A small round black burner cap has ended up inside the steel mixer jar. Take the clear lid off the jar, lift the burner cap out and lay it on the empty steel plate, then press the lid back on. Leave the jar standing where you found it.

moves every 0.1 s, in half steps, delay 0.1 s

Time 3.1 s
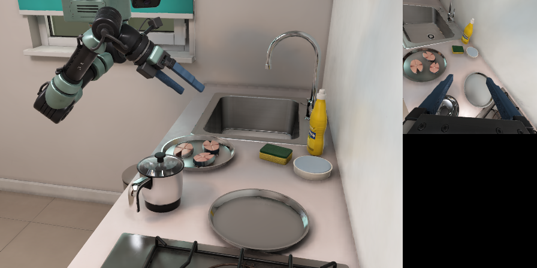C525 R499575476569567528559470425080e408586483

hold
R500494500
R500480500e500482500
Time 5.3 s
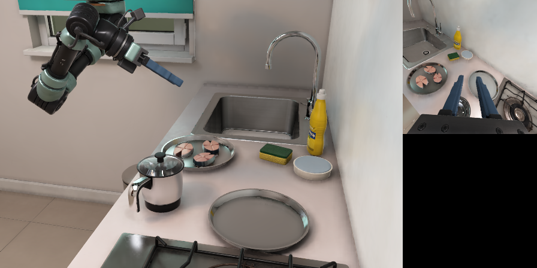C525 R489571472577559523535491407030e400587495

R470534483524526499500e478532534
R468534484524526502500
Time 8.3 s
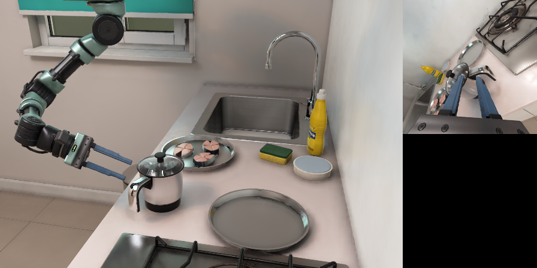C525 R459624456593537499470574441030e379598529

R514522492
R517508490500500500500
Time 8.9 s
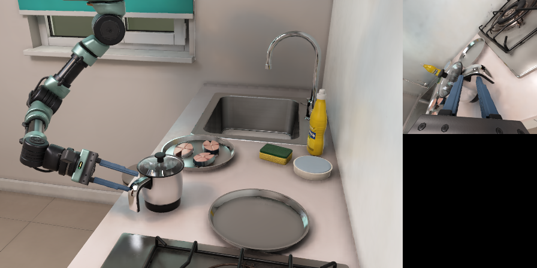C525 R464629455594535502473576440030e382600525

R500498500
hold
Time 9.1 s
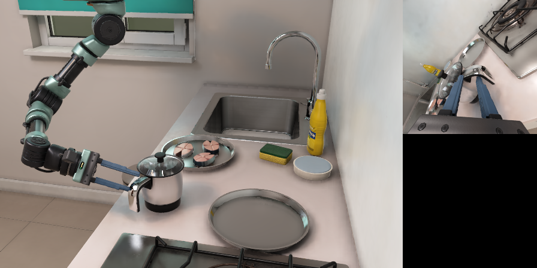C525 R464628455594535502473576440030e382600525

R500500500500500500509
hold
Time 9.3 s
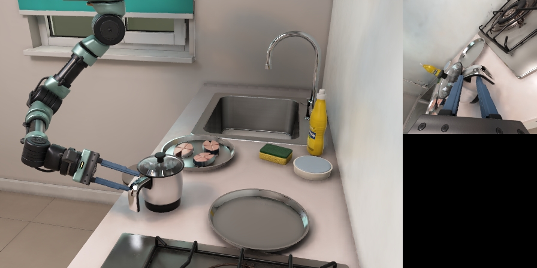C525 R464629455594535502473576440035e382600525

hold
hold
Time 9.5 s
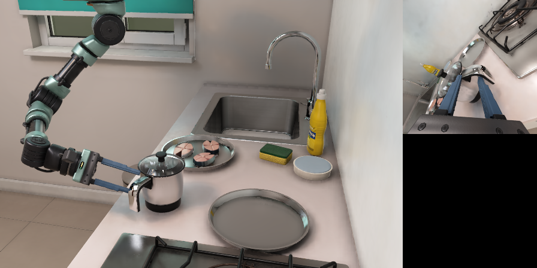C525 R464628455594535502473576441038e382600525

hold
hold
R486498511
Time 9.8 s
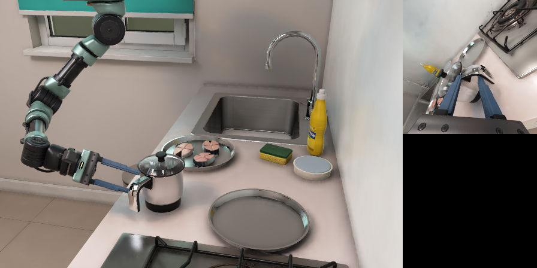C525 R464628455594535502473576441038e382600525

R470492520498500501500e480492523
R475468516489494508500
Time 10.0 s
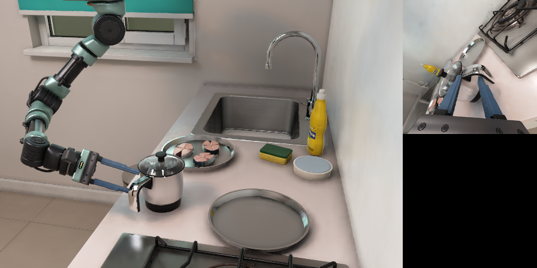C525 R463628455594535502473576441039e382600526

R488442507481486514500
R498428504476484518500
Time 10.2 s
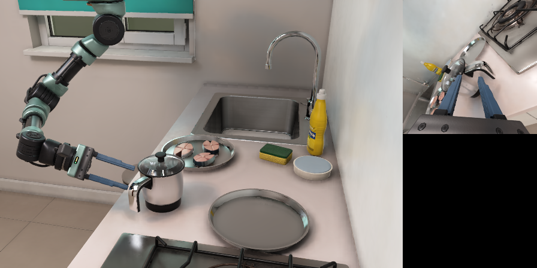C525 R460623458592539502472571435039e377595527

R506426508474484519500
R514446512476482521500
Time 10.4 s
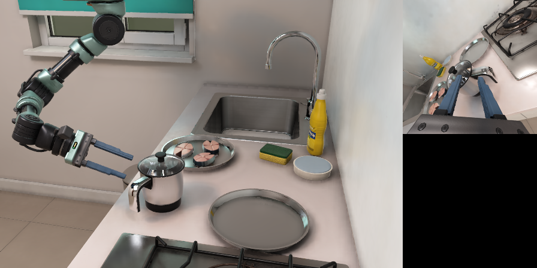C525 R460615458589546504471562427039e374590524

R521468514476482521500
R525482514474484519500
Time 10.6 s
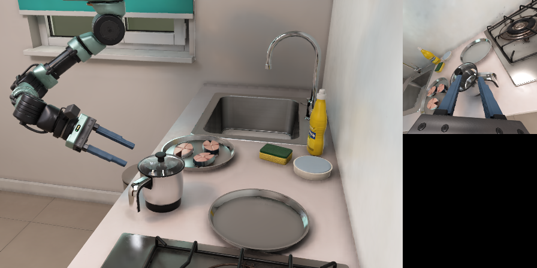C525 R462610460584554506472553420039e373585521

R526492515474484519500
R529498518474482519500e496468475
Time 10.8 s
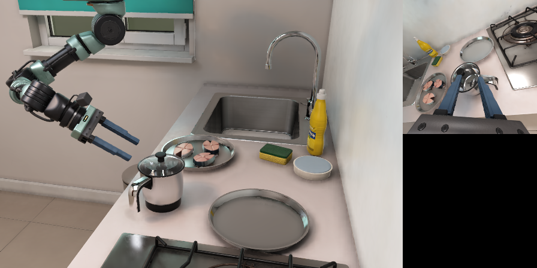C525 R465608461579561505473542413039e372582519

R533502518474482519500
R536502518474484519500
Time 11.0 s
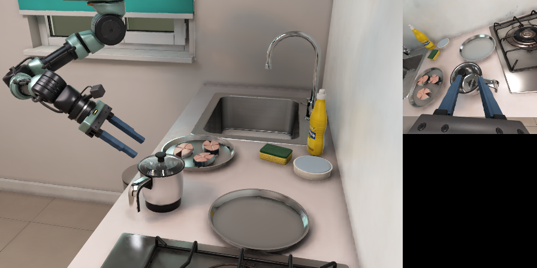C525 R468608463574567504477531408039e372579515

R534502519474484519500
R534500519474484519500
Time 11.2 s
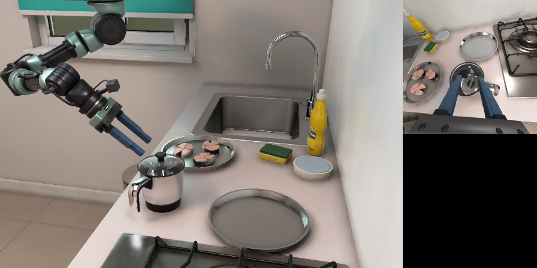C525 R472608465569573501481520404039e373576512

R533500518476484518500
R525502514481488514500
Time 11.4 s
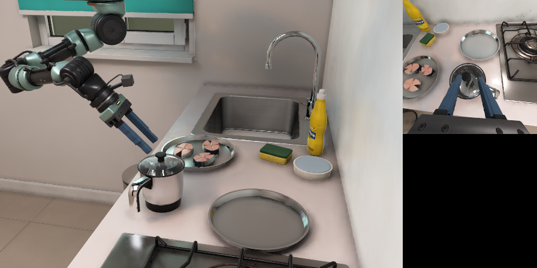C525 R476608467563578498486509401039e374572508

R517502510486492511500
R509500506
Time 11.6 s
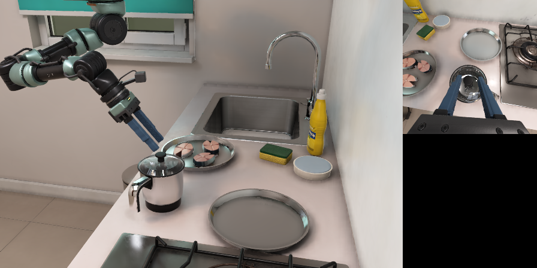C525 R479609469559581495490502401039e376571505

R504500502498498501500
hold
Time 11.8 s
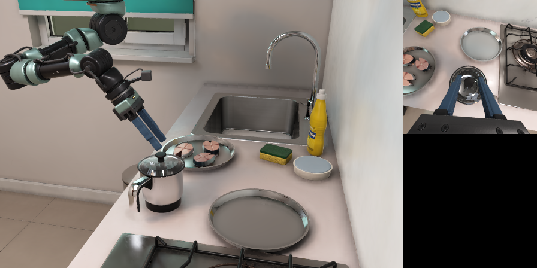C525 R479609469558582494491500400039e376570505

hold
R499524498500500500513
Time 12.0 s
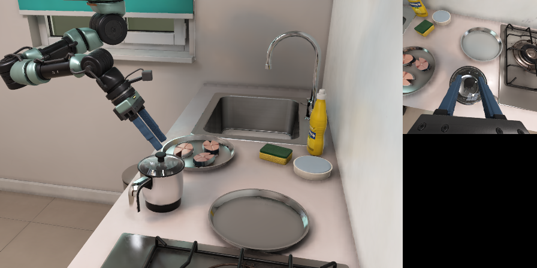C525 R480609469557582495491500400039e376570505

R500546500501500502500e499514506
R500546500
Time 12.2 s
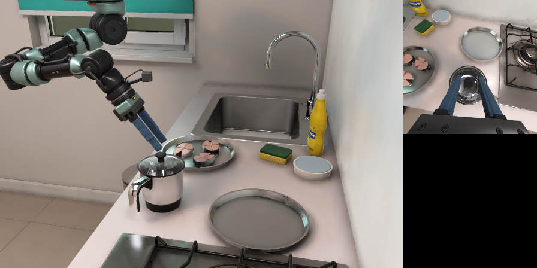C525 R479611469557582495491500400042e376571505

R500536500
R500520500
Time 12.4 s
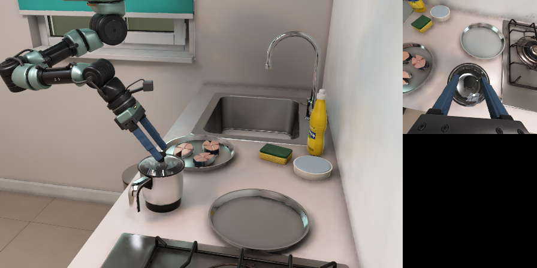C525 R479617469557582495491500400052e376574506

hold
hold
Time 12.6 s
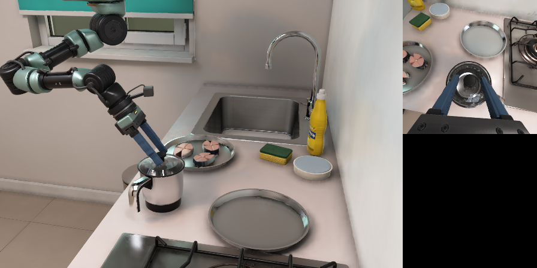C525 R479619469557582495491500400052e376574506

R500500500
R500500500500500500460
R500500500500500500460
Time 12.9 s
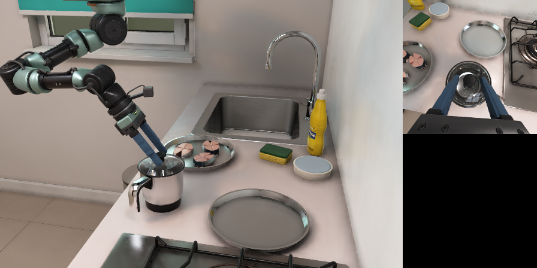C525 R479619469557582495491500400052e376574506

R500500500500500500460
R500500500500500500465
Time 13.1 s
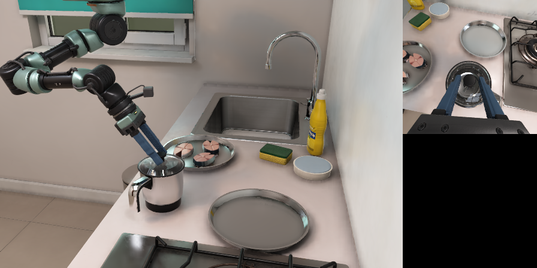C525 R479619469557582495491500400029e376574506

hold
hold
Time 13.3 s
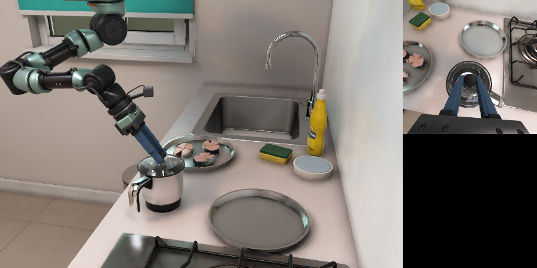C525 R479619469557582495491500400028e376574506

R500496500
R500480500
R501464502
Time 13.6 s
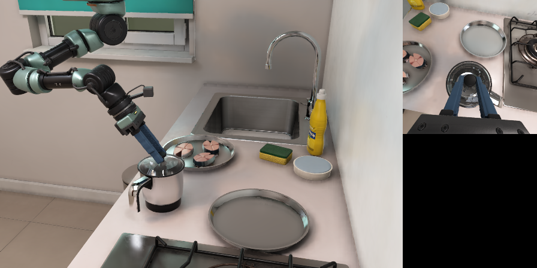C525 R479618469557582495491500400027e376574506

R501472502
hold
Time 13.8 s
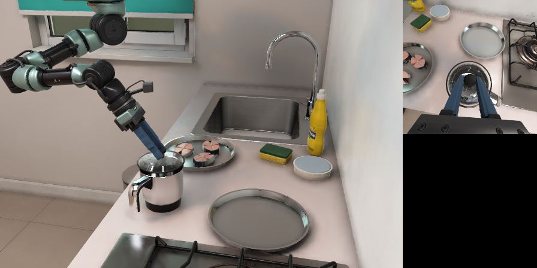C525 R479614469557582495491500400027e376572505

R500498500
hold
